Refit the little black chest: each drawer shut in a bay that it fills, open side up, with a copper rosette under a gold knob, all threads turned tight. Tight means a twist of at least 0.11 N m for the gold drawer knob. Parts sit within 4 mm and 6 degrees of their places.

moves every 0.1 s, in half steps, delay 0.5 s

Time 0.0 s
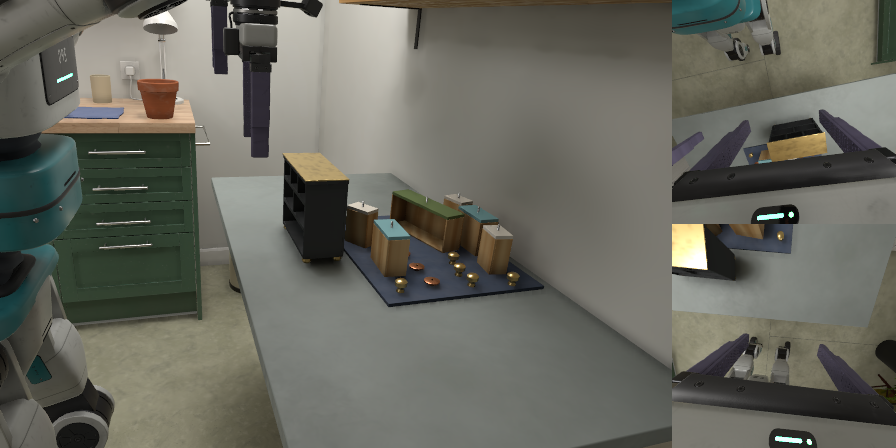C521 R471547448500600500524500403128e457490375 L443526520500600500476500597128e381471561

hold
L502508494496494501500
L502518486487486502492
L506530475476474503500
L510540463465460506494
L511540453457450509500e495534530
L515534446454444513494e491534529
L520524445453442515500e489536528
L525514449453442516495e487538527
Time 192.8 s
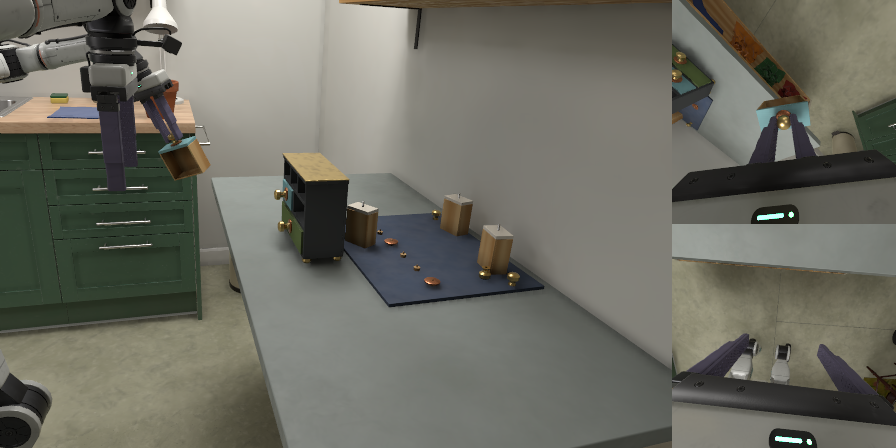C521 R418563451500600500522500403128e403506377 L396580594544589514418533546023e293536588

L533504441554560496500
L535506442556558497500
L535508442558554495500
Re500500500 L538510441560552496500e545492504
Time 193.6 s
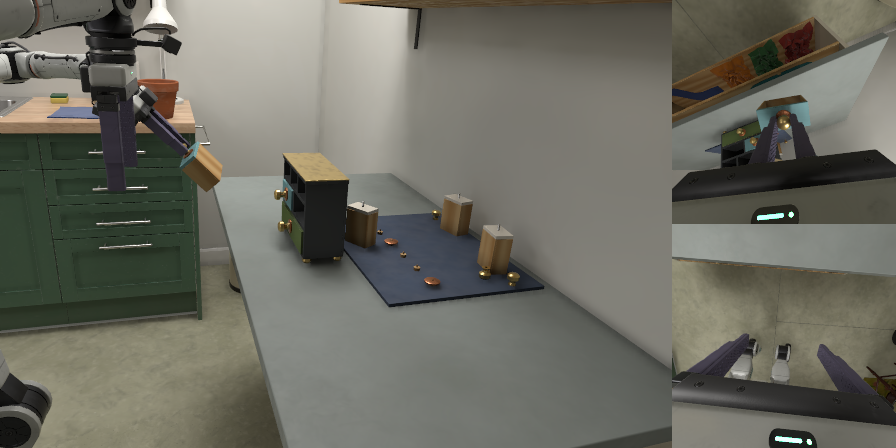C521 R418563451500600500522500403128e403506377 L411581569568570521498472596023e299537589

L538512441569542501500
L538512441570538499500e591498479
L538514441571536500500
L538512441573532502500
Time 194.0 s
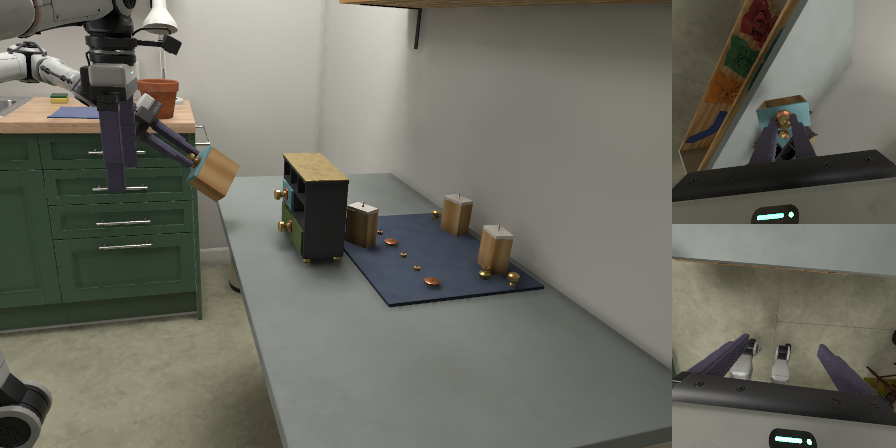C521 R418563451500600500522500403128e403506378 L421585554579556525533427560023e314535589

L535514442573530502500
L535514442575528503500e597498441
L536514440577524503500e598498430
Re500498500 L536510440577520503500e583518432
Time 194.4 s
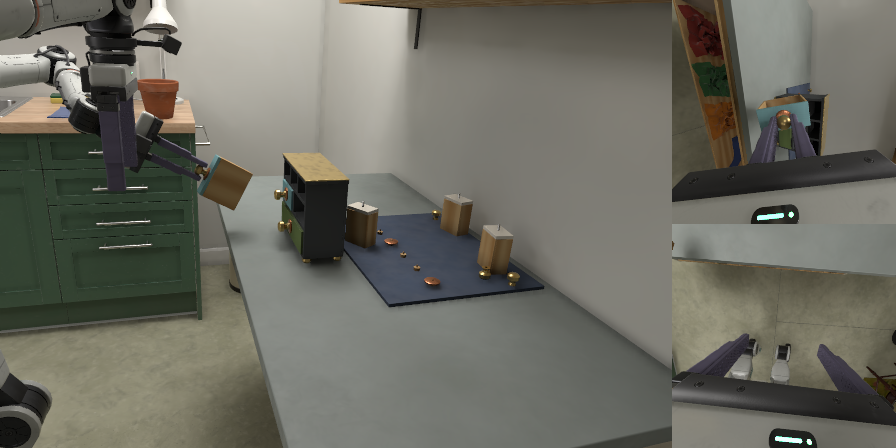C521 R418563451500600500522500403128e403506378 L429588542586544526543410510023e335536584

L534512439577518503500e567532435
L532514439578516504500e559536433
L533512443577514503500e548538435
L542512459566510502500e530540453
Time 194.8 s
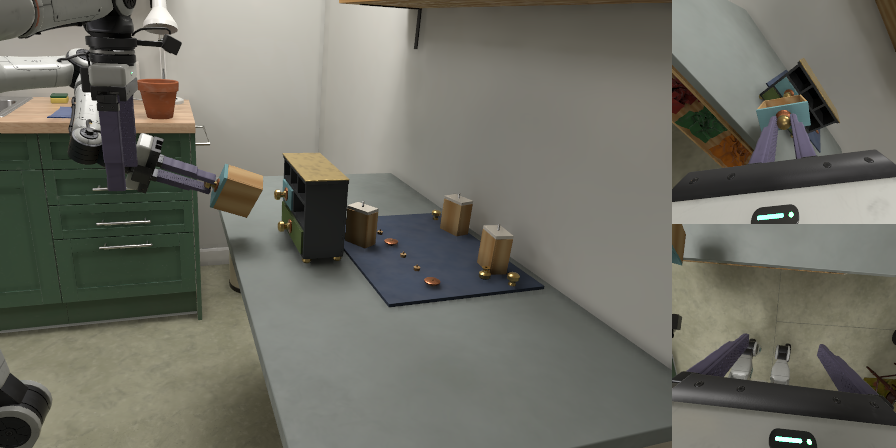C521 R418563451500600500522500403128e403506378 L437591529591530528541424449023e356536571

L550514480552506502500e520528464
L543512497528504503500e510510482
L529508509510502501500e500502500
L515502511e499494504
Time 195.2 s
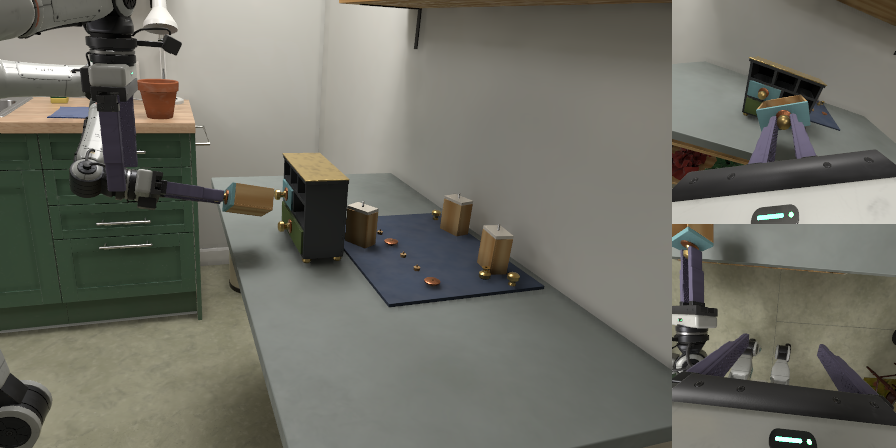C521 R418563451500600500522500403128e403506378 L445594515594515530533469411023e370544556

L506500506e499496502
hold
L502500501500500500500
hold
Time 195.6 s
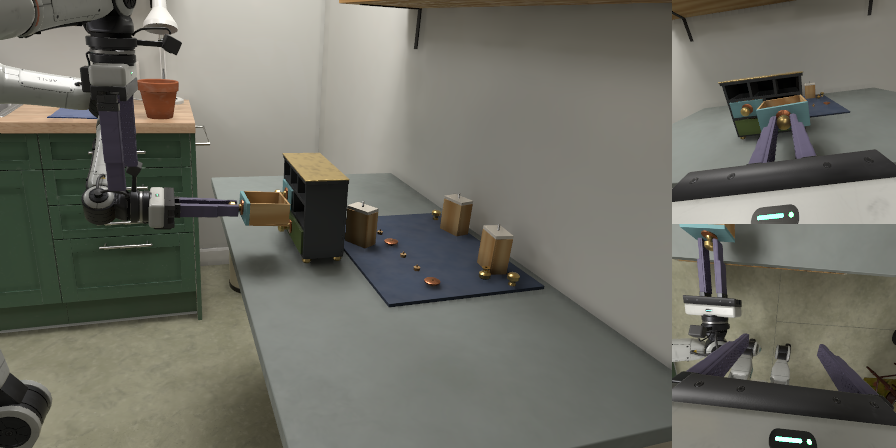C521 R418563450500600500522500403128e403506377 L454596512595507530530500404023e373548551

hold
hold
hold
hold
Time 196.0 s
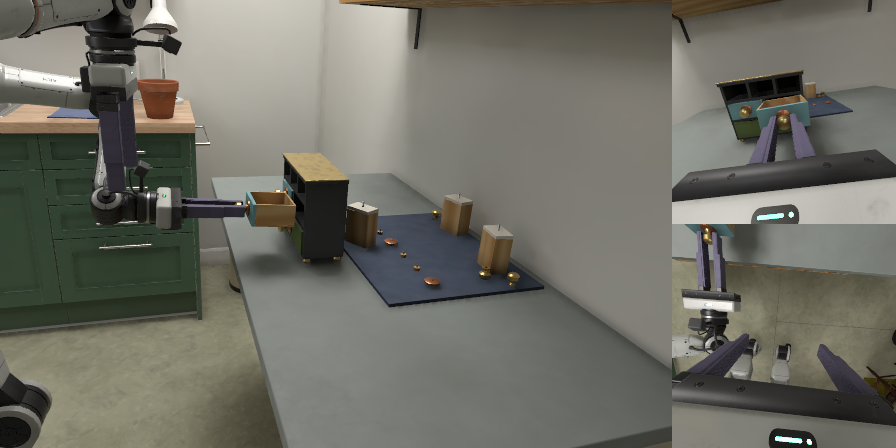C521 R418563451500600500522500403128e403506377 L456597513595507529529500404023e373548551

L504500501502500501500
L511502504504500501500
L516502503504500501500
L516500503
L513498504
L510500503
L506500502
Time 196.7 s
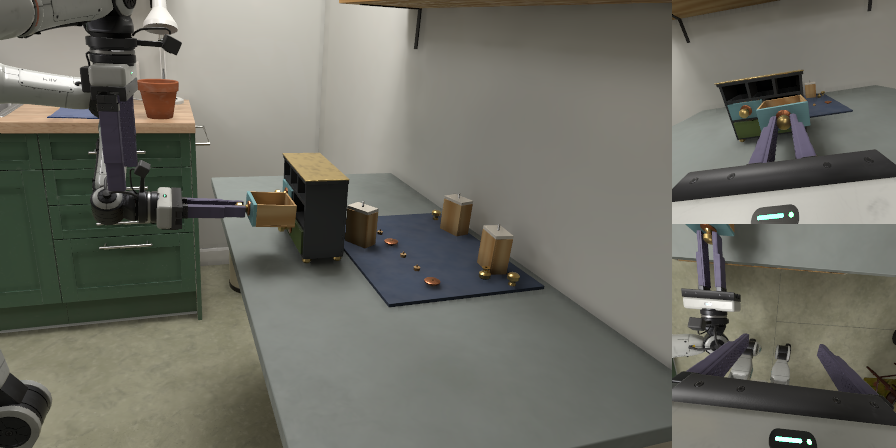C521 R418563451500600500522500403128e403506377 L457597513595507529529501404023e373547551

L504500501
L504498501
L502494501
hold
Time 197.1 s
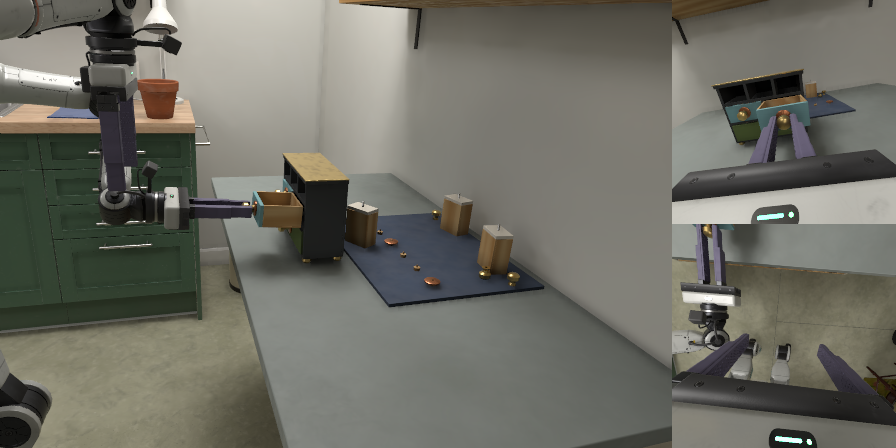C521 R418563451500600500522500403128e403506377 L460597514595507530529502404023e373547550

L502498501
L504500501501500498500
L506502502501500496500
L508506502502500492500
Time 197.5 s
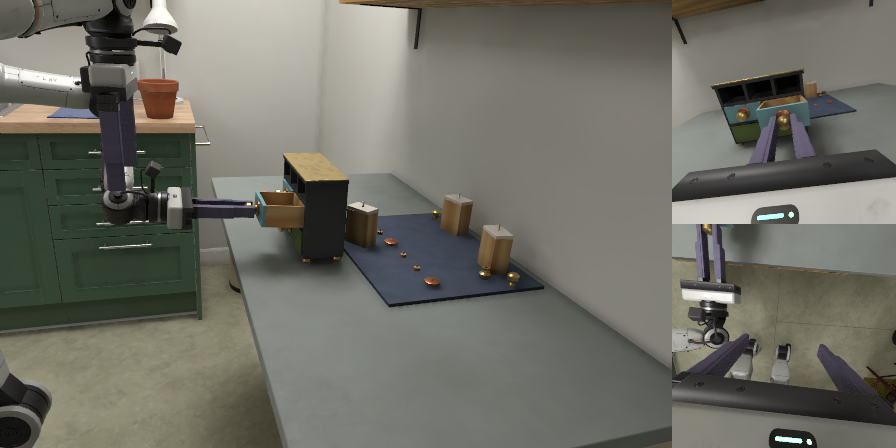C521 R418563451500600500522500403128e403506377 L461597514595507529529502404023e373547550

L508508502502500492500
L506508502502500492500
L504506501502500494500e499518496
L504504501e495520503
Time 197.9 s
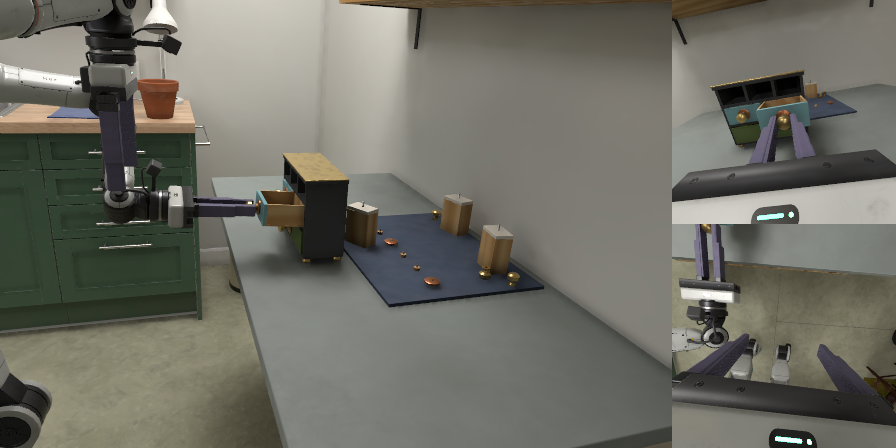C521 R418563451500600500522500403128e403506377 L461596515595507529529502404023e373547550

L502502501e494514505
Le497506503
hold
hold
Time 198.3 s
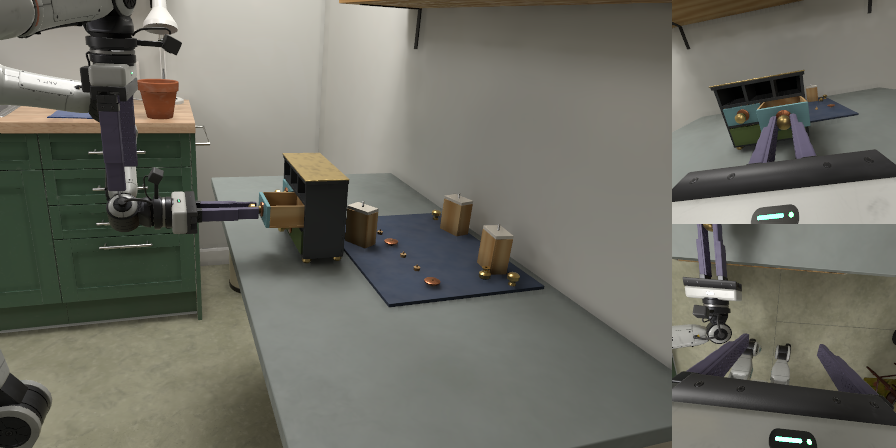C521 R418563451500600500522500403128e403506377 L463598515596500529529502404023e374551548

hold
L504500501
L511500504
L519500506
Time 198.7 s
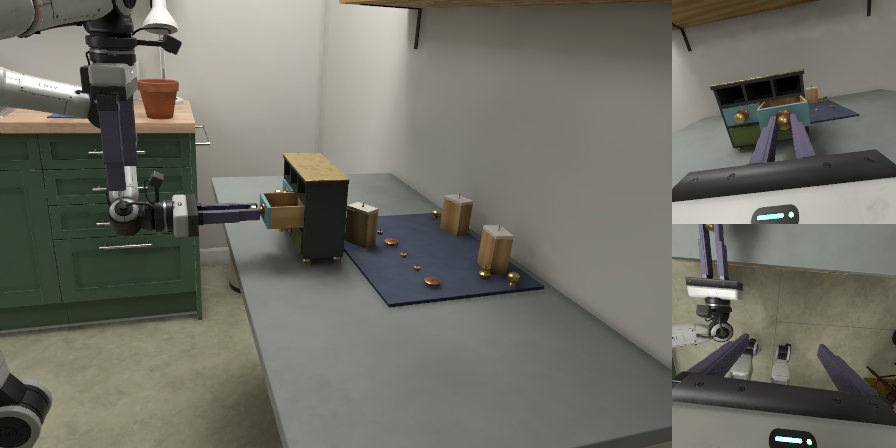C521 R418563451500600500522500403128e403506377 L463598515596500529529502404023e373553549

L525500508
L530502510
L534502511
L534500511
L534500511
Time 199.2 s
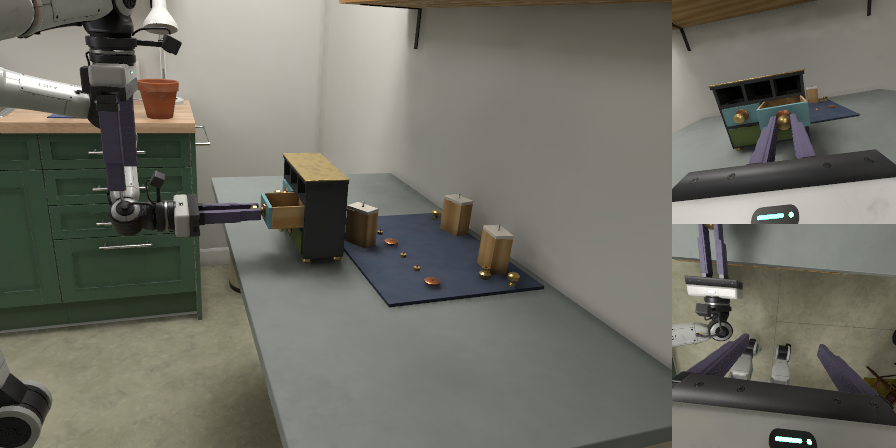C521 R418563451500600500522500403128e403506377 L466598516596500529529502404023e373553549

L530500510
L527500509
L521500507
L515500505
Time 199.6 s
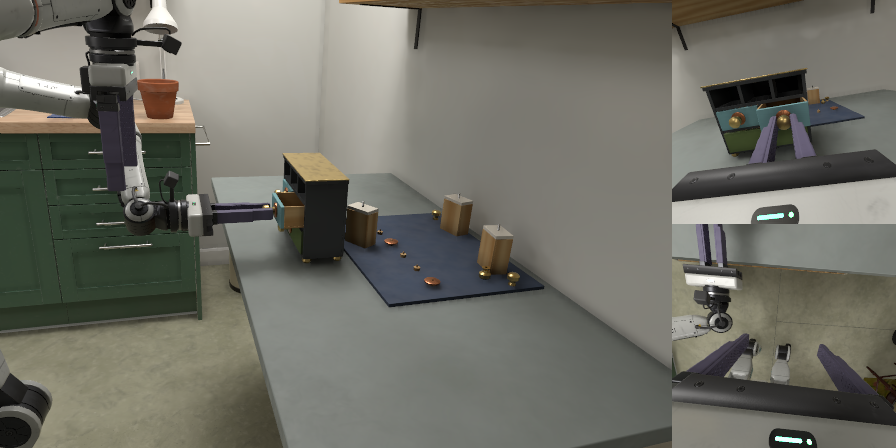C521 R418563451500600500522500403128e403506377 L472599518596500529529502404023e374553547

L511500504
L508500502
L504500501
L502500501
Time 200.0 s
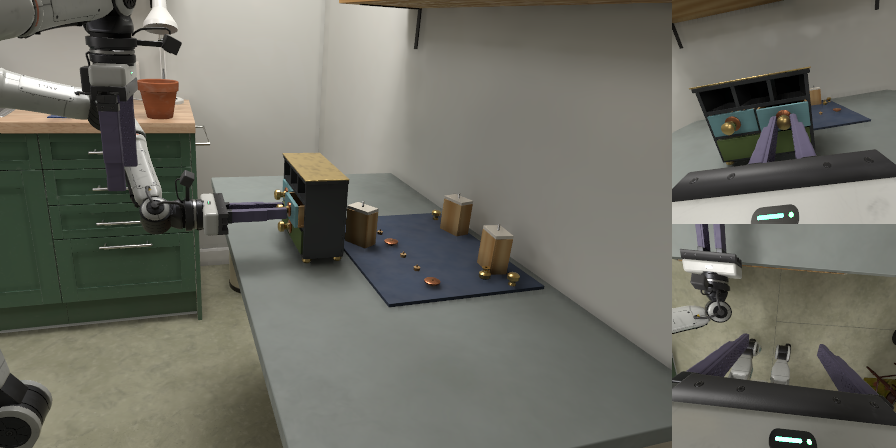C521 R418563451500600500522500403128e403506377 L479598520596500529529502404023e375554546

L502500501
hold
hold
L500500500525500508500
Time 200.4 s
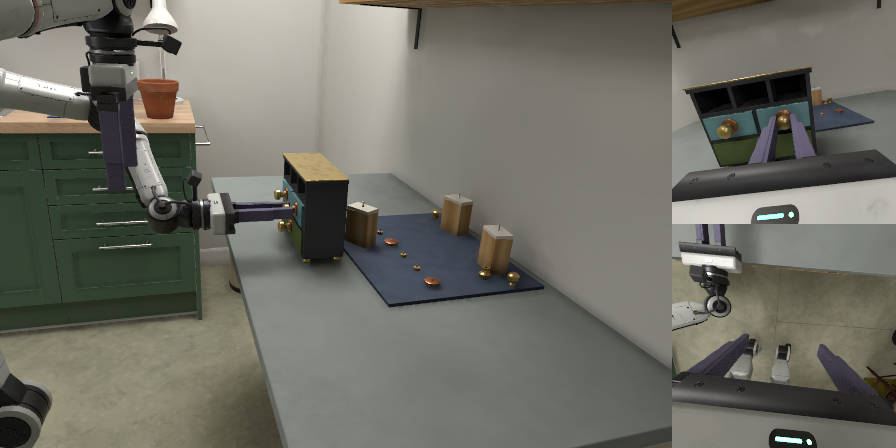C521 R418563451500600500522500403128e403506377 L481599521596500529529502404023e375554545

L500500500552500515500e504492495
L500500500565500519500e501496498
L500500500569500522500e500496500
L500500500563500520500
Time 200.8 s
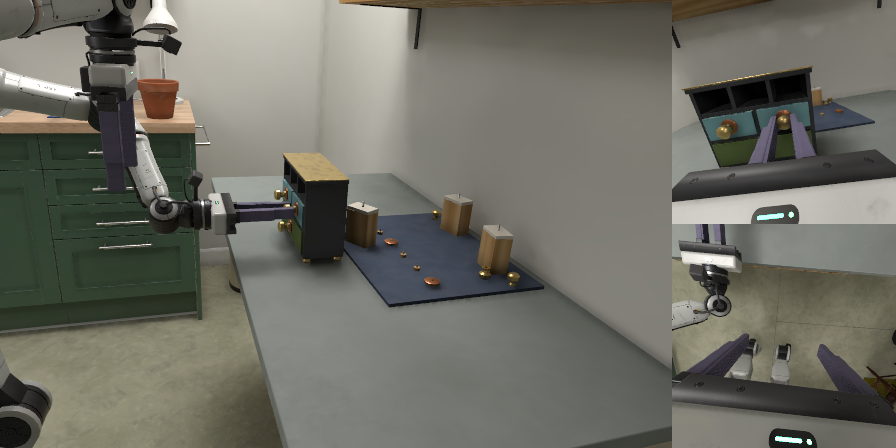C521 R418563451500600500522500403128e403506377 L481599521596500529529505405023e375554545

L500500500551500516500e500500500
L500500500536500512500
L500500500521500507500
hold
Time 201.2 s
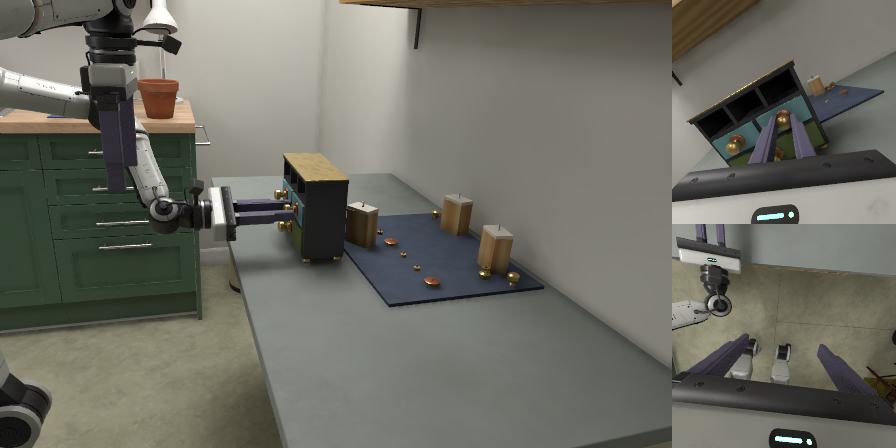C521 R418563451500600500522500403128e403506377 L481599521596500530525553419024e375553544

hold
L500500500502500501512
hold
hold
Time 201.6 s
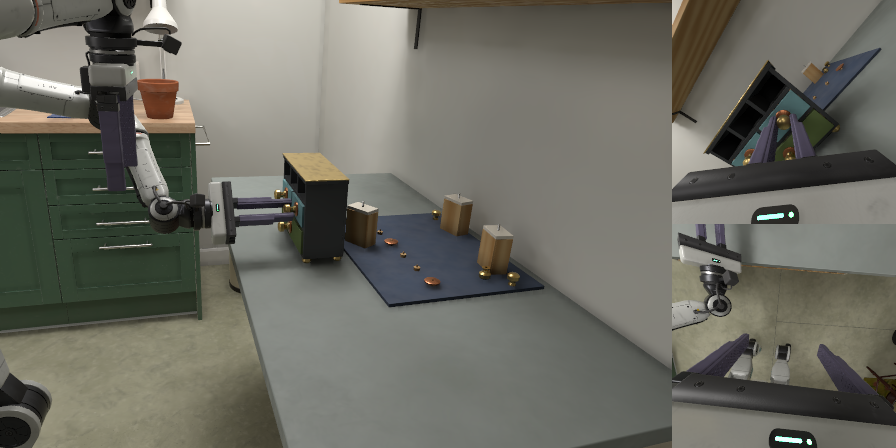C521 R418563451500600500522500403128e403506377 L481599521595500530521570432023e376552544

hold
hold
hold
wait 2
L479500493
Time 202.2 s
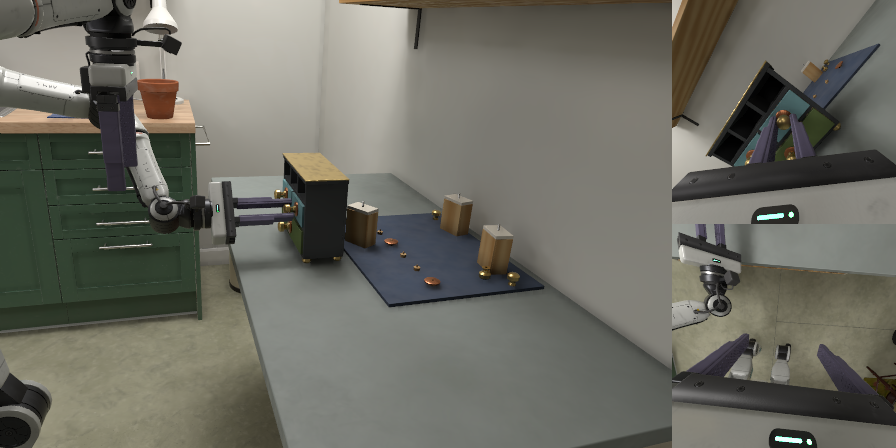C521 R418563451500600500522500403128e403506377 L481599521595500530521571433036e376552544

L454500487498500499540
L425498493487500500500
L403496507473498500500
L401494542446492499500
L405492575422486500500
L410490591414482500500e401484607
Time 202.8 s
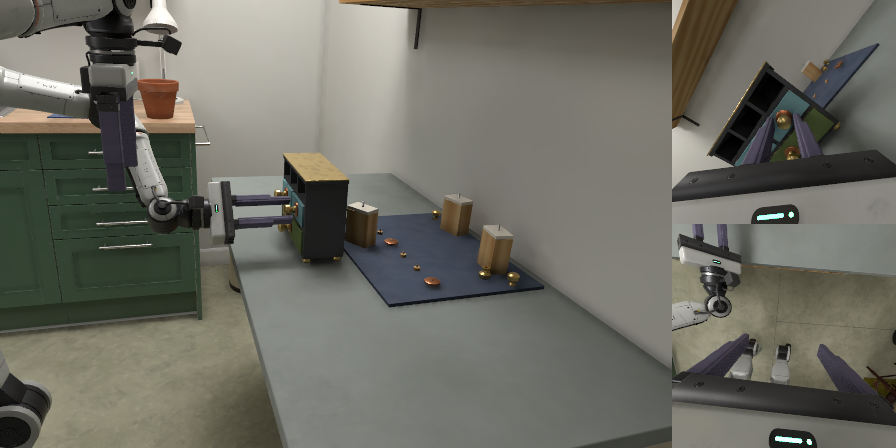C521 R418563450500600500522500403128e403506377 L478599520596500530520571433035e375552546

L411490593410476499500e389480597
L411490595410470499500e376480586
L411490595412466499500e366480573
L411490595416462499500e360476558
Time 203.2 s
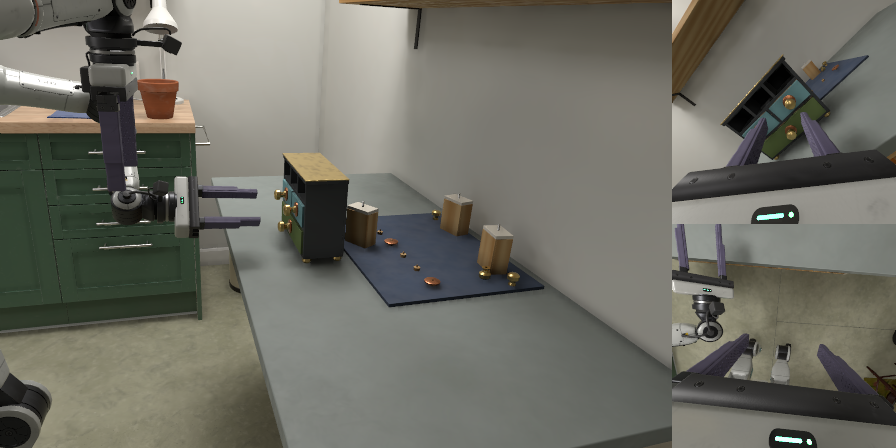C521 R418563450500600500522500403128e403506377 L455597528594514532524540412075e362550564

L409490593418458499500e359474539
L409490593421452498500e362470525
L409490593423448497500
L409490593427444498500
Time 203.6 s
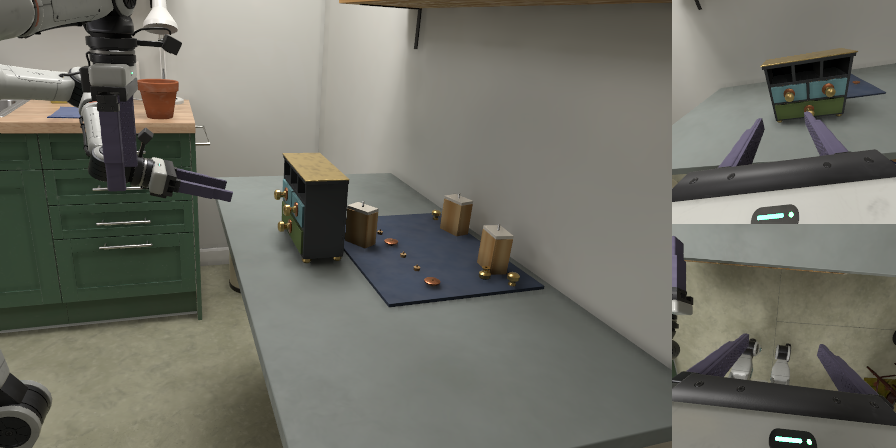C521 R418563451500600500522500403128e403506377 L437595546588533534541485410075e335545583

L410490591429440498500
L412490592432436497500
L409490593436434496500
L408490592440430496500
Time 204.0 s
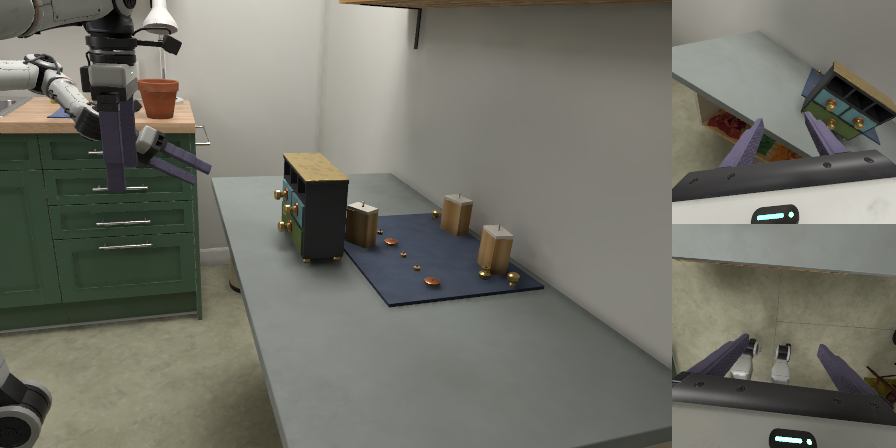C521 R418563451500600500522500403128e403506377 L417593567577554535564439454075e304539589

L410490591442428496500e443510475
L410490591447426496500e461514479
L410488591451422497500e471508486
L409490593453420497500e484504491
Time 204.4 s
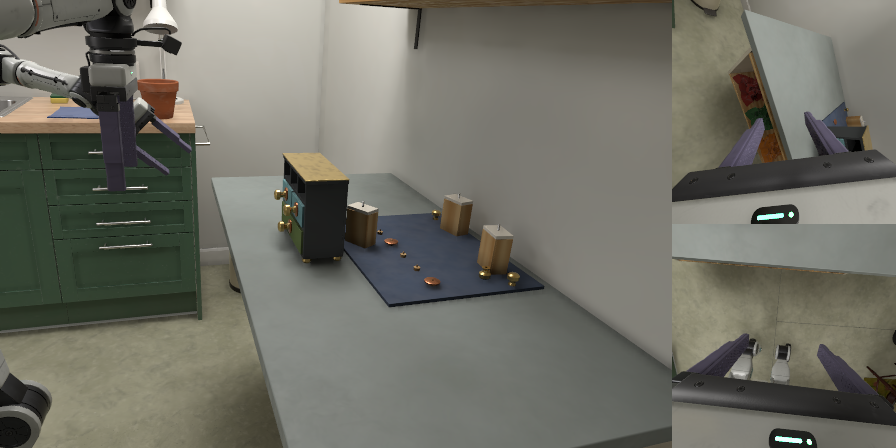C521 R418563451500600500522500403128e403506377 L397591587562571533567430523075e280537584

L409490593457418497500e493506496
L411488593463414497500e500502500
L409488593465414497500
L411486593469412499500
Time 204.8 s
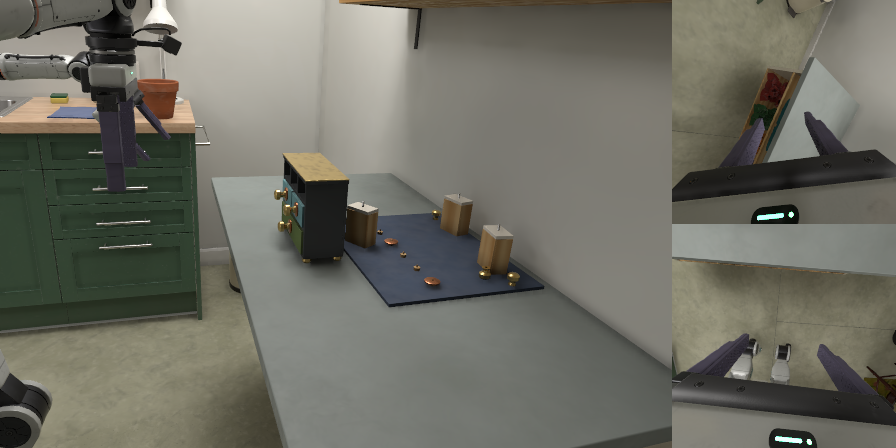C521 R418563451500600500522500403128e403506377 L376588608547583531533451581075e269539579

L412488592473412500500
L418488587479416502500
L426488579484424503500
L445492560491442503500
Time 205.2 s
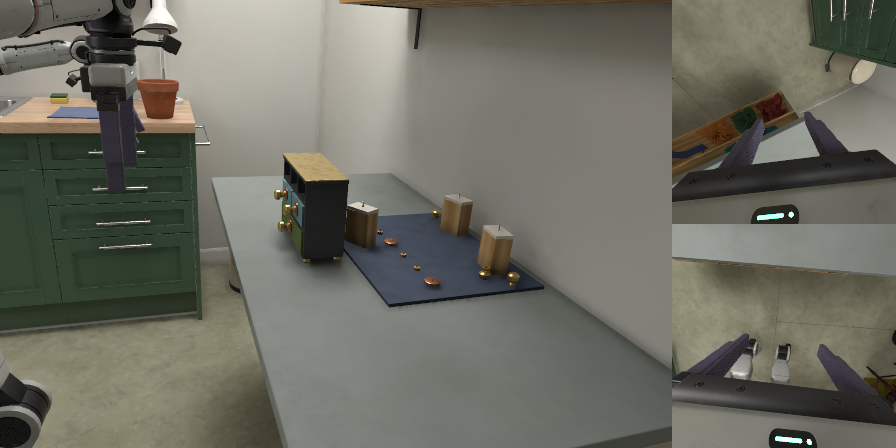C521 R418563451500600500522500403128e403506377 L356585628531591527472481594075e269540579

L464496539495462503500
L481498519499482502500
hold
hold
